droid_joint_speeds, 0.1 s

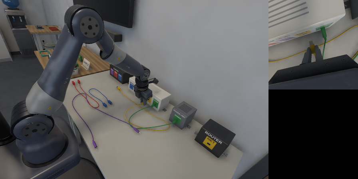R joints 5 40 85 2 41 -6, 581 -44 50, 25 0 -97, -2 -100 0, 15. Torso joints 389. Base. Camera 95 -448 550, 58 60 -55, 76 -65 10

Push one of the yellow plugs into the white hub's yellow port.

[-0.07, 0.09, -0.12, -0.03, 0.03, 0.10, 0.93, 0.000, 0.000, 0.000, 0.00]
